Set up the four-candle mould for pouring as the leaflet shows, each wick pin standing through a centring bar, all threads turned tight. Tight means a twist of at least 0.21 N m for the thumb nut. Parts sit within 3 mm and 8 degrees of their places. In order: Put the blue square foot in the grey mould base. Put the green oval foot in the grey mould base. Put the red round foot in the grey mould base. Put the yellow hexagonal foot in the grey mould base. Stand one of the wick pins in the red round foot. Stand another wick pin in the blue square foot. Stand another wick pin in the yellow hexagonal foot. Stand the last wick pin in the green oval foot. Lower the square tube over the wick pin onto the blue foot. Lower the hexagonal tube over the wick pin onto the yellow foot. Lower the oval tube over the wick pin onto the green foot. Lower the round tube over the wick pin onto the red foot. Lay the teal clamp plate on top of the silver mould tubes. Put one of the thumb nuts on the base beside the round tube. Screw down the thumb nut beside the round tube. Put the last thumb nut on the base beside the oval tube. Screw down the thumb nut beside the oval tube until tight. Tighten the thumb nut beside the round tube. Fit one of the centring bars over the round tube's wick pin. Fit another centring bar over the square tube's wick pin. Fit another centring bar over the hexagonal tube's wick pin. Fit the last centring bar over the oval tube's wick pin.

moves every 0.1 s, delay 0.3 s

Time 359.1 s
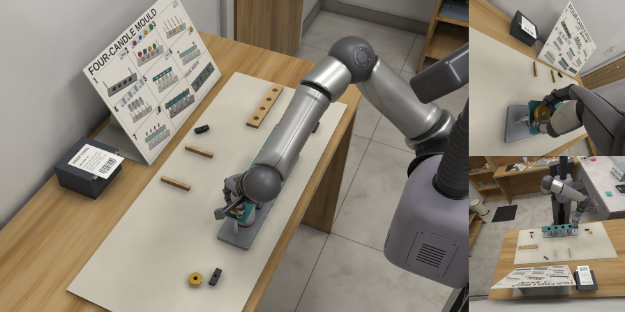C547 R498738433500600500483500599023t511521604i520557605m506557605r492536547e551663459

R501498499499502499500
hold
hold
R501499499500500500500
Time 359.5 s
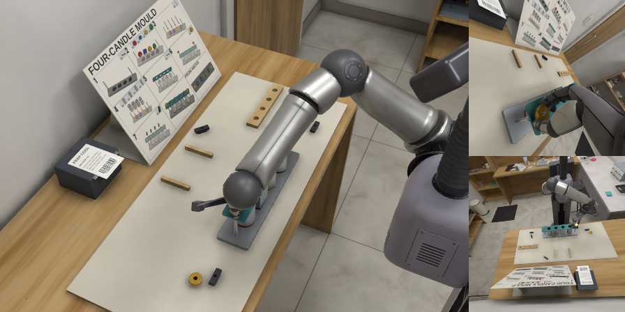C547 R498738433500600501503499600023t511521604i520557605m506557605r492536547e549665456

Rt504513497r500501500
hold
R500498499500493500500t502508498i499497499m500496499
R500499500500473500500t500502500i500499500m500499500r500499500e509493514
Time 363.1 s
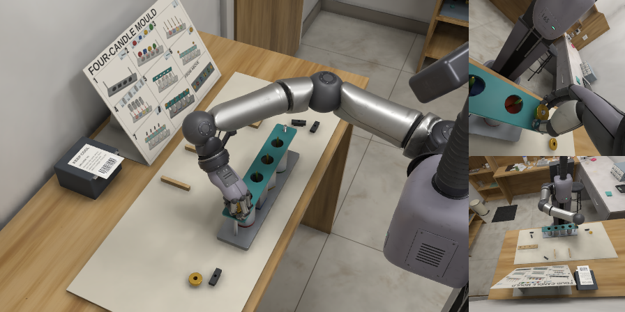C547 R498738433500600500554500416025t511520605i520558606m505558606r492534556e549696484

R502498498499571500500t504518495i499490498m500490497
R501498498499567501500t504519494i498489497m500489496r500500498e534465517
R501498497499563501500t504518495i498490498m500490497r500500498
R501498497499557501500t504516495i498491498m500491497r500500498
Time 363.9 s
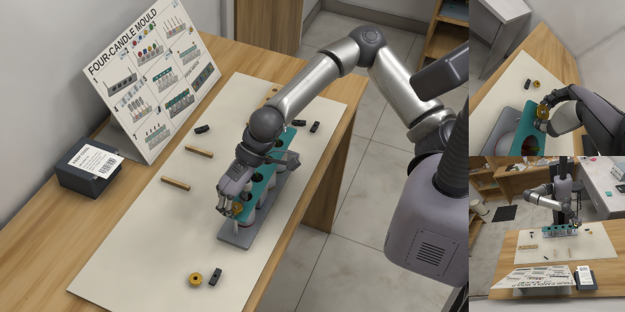C547 R499738434501600501422501437023t511522604i520557605m505557605r492534551e569679498

R500499498501563500500
R499499498501568501500t504511497m500494498
R499498498501571501500r500501499e473486443
R499498498501572501500
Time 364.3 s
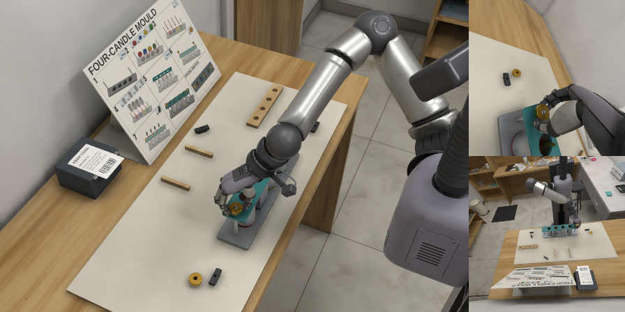C547 R499738433501600499400501496023t511522604i519558605m505557605r492534548e569662486

R499499498501572501500e471504447
R499499498502572500500t504513497r499501499
R499499498501571500500e472518458
R499499498501555500500
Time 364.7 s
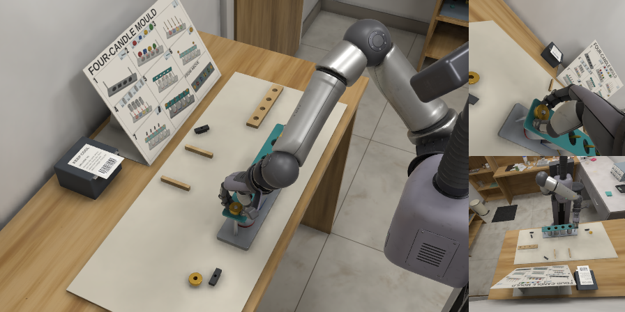C547 R499738434501600499430501571023t512521604i519557605m505556605r492535547e561656468

R499498498501532500500
hold
hold
R499499499
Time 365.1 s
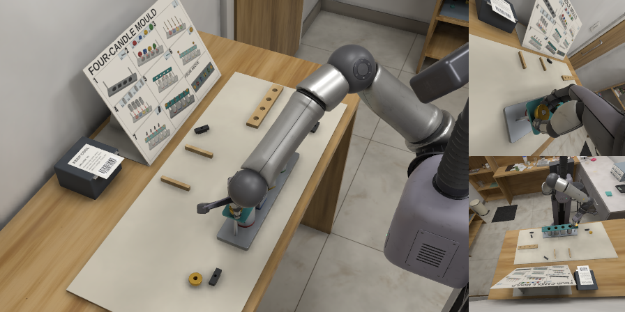C547 R499738433500600500498500600023t512521604i519557606m505557605r491536546e552660454

R499499499500499500500t503510498i500494499m500495499
R499499499500483500500t502505499i500497499m500498499
R499499499500461500500t500499500i500501500m500501500e513488519
R499498499500442500500t500498500i499502500m500502500
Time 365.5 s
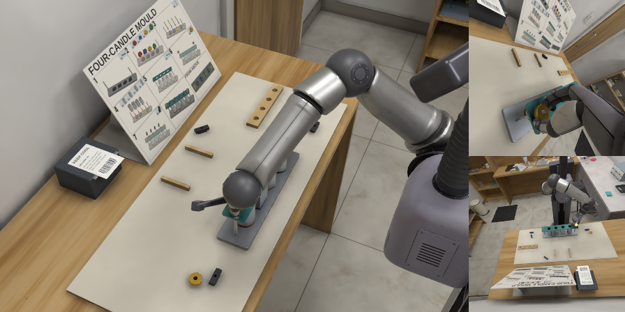C547 R499738433500600500503500600023t512522604i519558606m505557605r491536546e551662452

R500498499500433500500t500497500i500503500m500503500e525487541
R501499499500431500500t499497500i500504500m500503500
R502499499500431500500e527500553
R501499500500431500500t500498500m500502500r500499503
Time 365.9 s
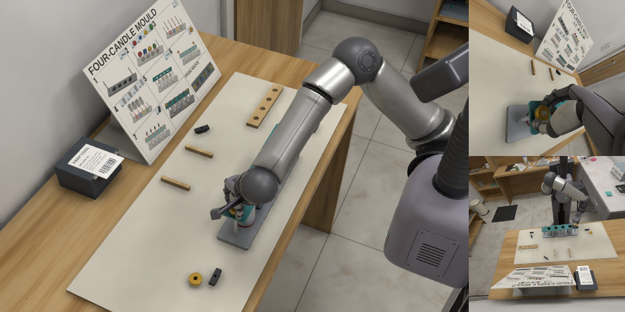C547 R498738433500600500459500591027t512519604i519559606m505559606r491536546e554658457

R501499500500431500500r501498505
R501500500500435501500r501498506e523520550
R501500500500441501500m501500500r500499505
R500500500499446501500i500499500r500500504e511530537
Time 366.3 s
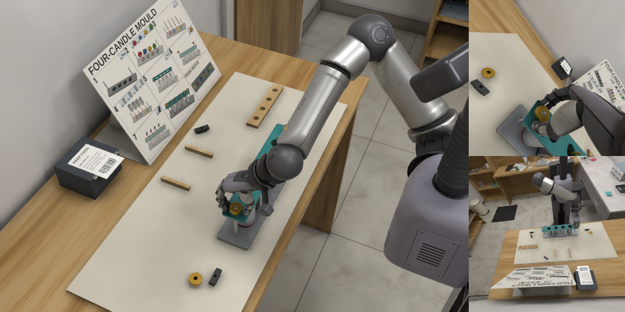C547 R498738433501600500402501522033t512517604i519563606m505562606r491535549e566658478

R499499500499449500500e504540535
R499499500500451500500e498550533
R500500500500449501500r500500501
R500500500500446501500
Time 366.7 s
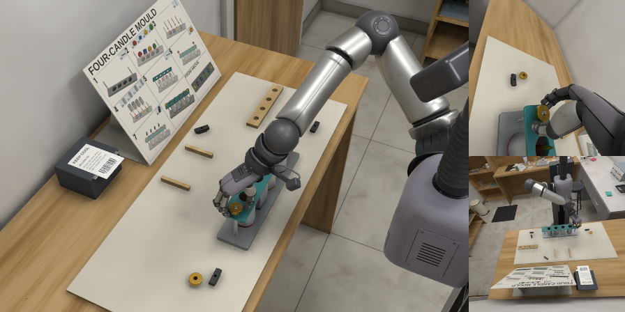C547 R499738433500600500407501463033t512516604i519562606m505562606r492534554e570664489

R500500500500442500500
R500500499500437500500e472542492
R500500498500433500500
R500500498499431500500
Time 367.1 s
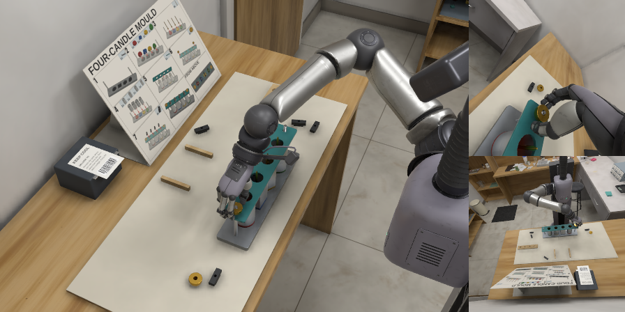C547 R499738433500600500444501417033t512516604i519562606m506562606r492534555e568681498

R501499499499440500500
R501499498499462500500
hold
hold
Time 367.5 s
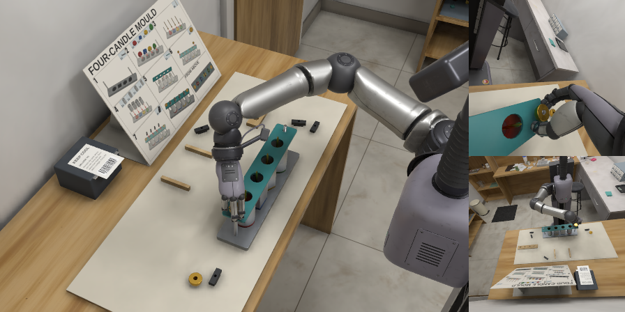C547 R499738434500600500519500402033t512516604i519562606m506562606r492534555e557693493

hold
hold
Rt501505500i500494500m500494500
R500499500501505500500
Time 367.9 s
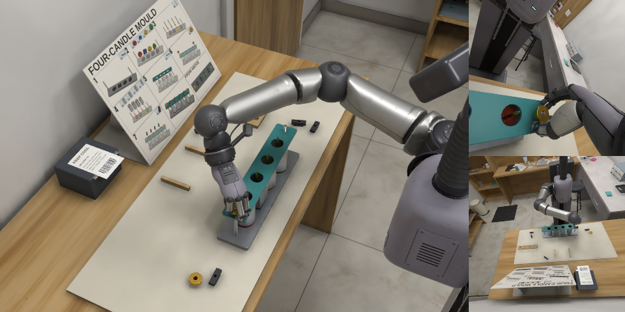C547 R499738433500600499541499409033t512516604i519562606m506562606r492534555e552694487

R500500500501525500500i500494499m500494499e515499517
R500500500501546500500t500504499
R501500500500562501500t501516496i499491498m499491497r500500498
R500499500500568501500t503527490i498486495m499486494e540475529
R500499499499567501500t504530489i498484495m499484493r500500497
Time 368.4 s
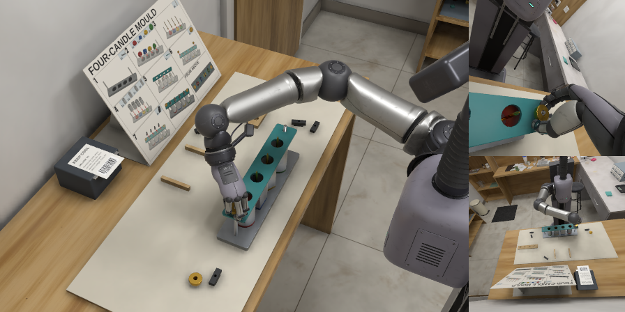C547 R499738433500600500534500406026t513519604i520557606m506558606r492534555e553694488

R500499499499563501500t504529488i498483494m499483492
R500499499499558501500m500484493r500500498e520448491
R500499499499553501500r500500498
R500499498499550500500t504527489i497484495m500485494r500500498
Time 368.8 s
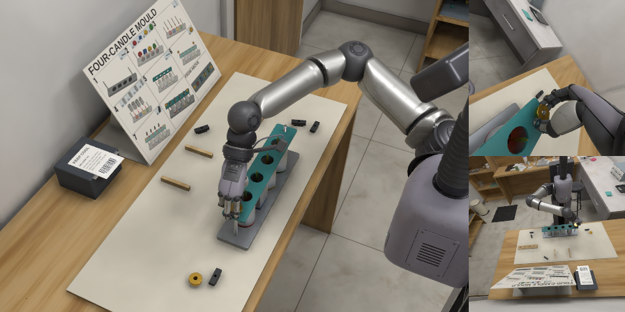C547 R499738433500600502460502408022t512522604i520556605m505557605r492534553e565687498

R500499498499549500500t504526490i497485495m499486494r500500498e499456466
R500499498499554500500t504525491i497486496m499487495r500500498
R500499499500560501500t504524492i497487496r500501498
R499499499500566501500t504523492m499488495r500501498e480478452
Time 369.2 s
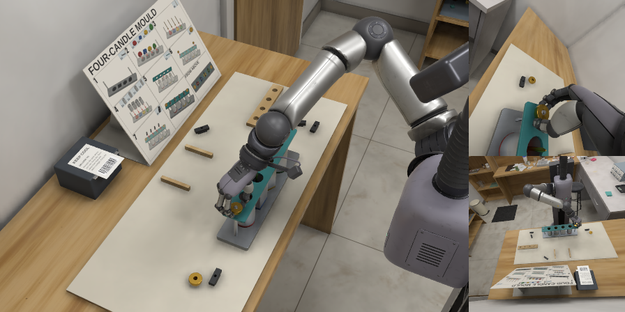C547 R499738433500600501413501451021t512522604i521555605m506556605r492534551e570669492

R499499499500569501500t504522493i497488496
R499499499500570501500t504521493i498488496m500489496r500501499
R499499499500570500500e472500448
R500499499501570500500r500501499
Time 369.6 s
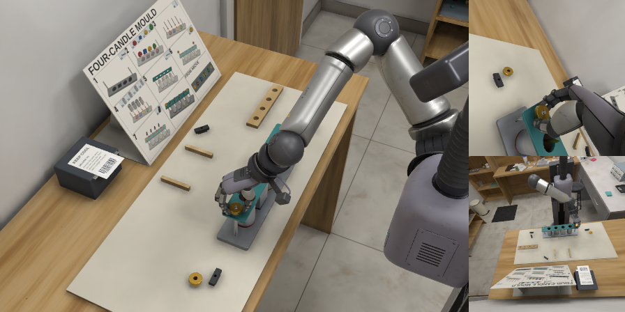C547 R498738433501600500404501526022t512521604i520555605m505556605r492535548e564656474

R500499499500567500500i498490497e473514459
R500499498500549500500
R500499498500527499500
hold
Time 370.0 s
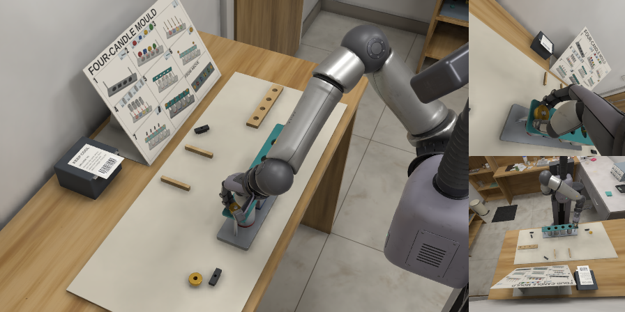C547 R498738433500600500445500584022t511521604i520555605m505556605r492536547e557656461

Rt506521494
hold
Rt505517496i498491498m499491497
Rt501507499i499497499m500497499
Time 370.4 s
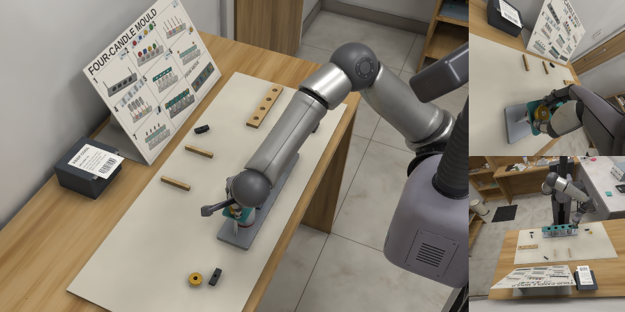C547 R498738433500600500485500599022t511521604i520555605m506557605r492536547e553659454

R500499499t499499500i500501500m500501500
Rt499498500i500502500m501502500
Rt500497500i500503500m500503500
Rt500496500i500503500m500503500
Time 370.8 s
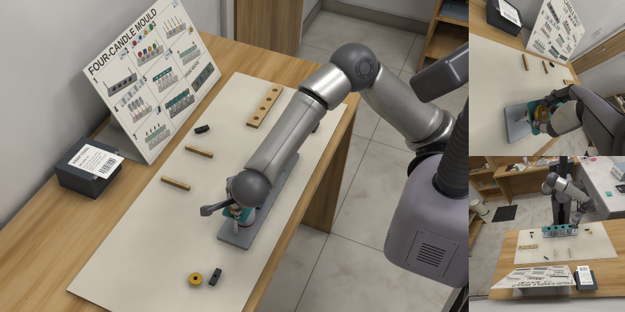C547 R498738433500600500485500599023t512521605i520556606m505557606r492536547e553659454

Rt501493500i500507500m500507500r500499503
Rt501495500r500498505
Rt502497500m500503500r500498506
Rm500501499r500499505
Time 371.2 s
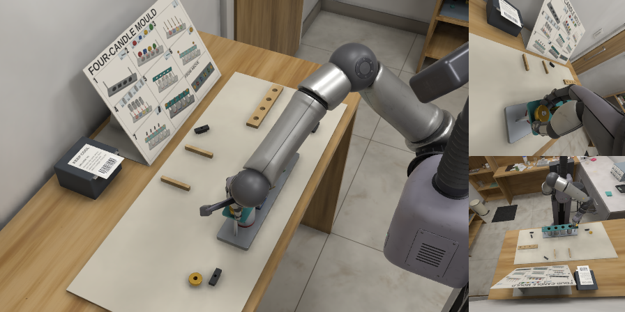C547 R498738433500600500485500599031t511517605i520560606m505561606r492536547e553659454

Rr500500504
hold
Rr500500501
hold
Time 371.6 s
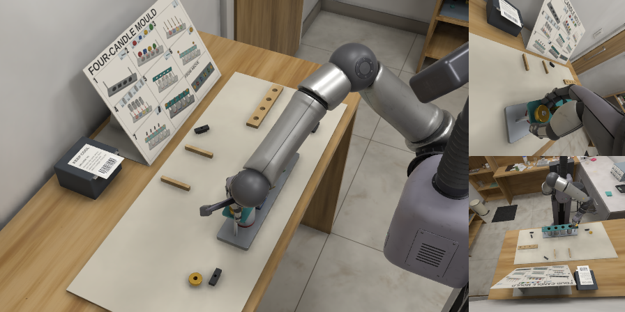C547 R498738433501600500485500599040t512513605i520565606m505566605r492534554e553659454

R500499499
R500498499
hold
R501494500
R501491500
R501487500
R500487499
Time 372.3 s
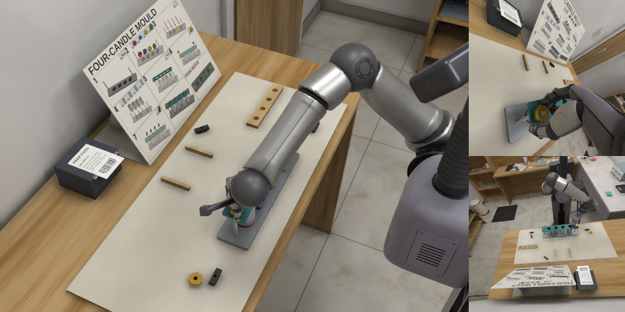C547 R498738433501600500485500599040t513513605i520565606m505566605r492534555e553659454

R500490499
hold
hold
hold
